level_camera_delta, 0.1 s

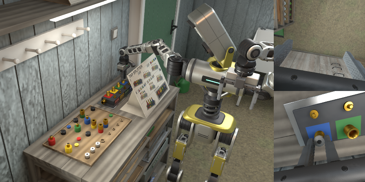R -43 954 1792, 0 100 1, -44 1 -90, 22. L 404 546 884, 0 100 0, 88 0 -47, 110. Base. Camera 1857, 3 51 86, 100 -6 0

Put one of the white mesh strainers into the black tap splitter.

R500500500500500500496 B500500500
